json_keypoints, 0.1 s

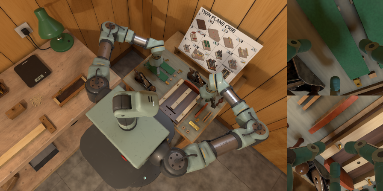R 492 -128 117, 0 0 -100, -39 92 0, 34, tips 0 -25 147, 21 12 147, -22 12 147. L 475 246 60, 0 0 -100, 100 1 0, 80, tips 0 48 147, 42 -24 147, -41 -24 147. Base. Camera -53 -159 1153, 28 27 -92, 70 -72 0
{"right": {"points": [492.4, -127.9, 237.0, 502.9, -152.6, 117.0, 481.8, -102.7, 117.1], "thumb": [0.0, -25.5, 146.7], "index": [21.4, 12.4, 146.6], "middle": [-21.8, 12.4, 146.7]}, "left": {"points": [475.1, 246.8, 179.8, 524.4, 246.7, 59.6, 424.8, 246.1, 60.0], "thumb": [0.0, 48.2, 146.8], "index": [41.5, -24.1, 146.6], "middle": [-40.9, -23.6, 146.5]}, "base": [0.0, 0.0, 0.000]}

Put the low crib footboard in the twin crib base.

{"right": {"points": [475.9, -158.1, 212.1, 477.1, -185.4, 92.1, 474.0, -131.0, 92.1], "thumb": [0.0, -25.5, 146.6], "index": [21.7, 11.9, 146.8], "middle": [-21.8, 13.1, 147.0]}, "left": {"points": [474.9, 246.6, 179.8, 524.6, 246.6, 59.7, 424.4, 246.0, 60.0], "thumb": [0.0, 47.7, 147.2], "index": [42.2, -24.3, 145.9], "middle": [-41.5, -24.2, 145.9]}}
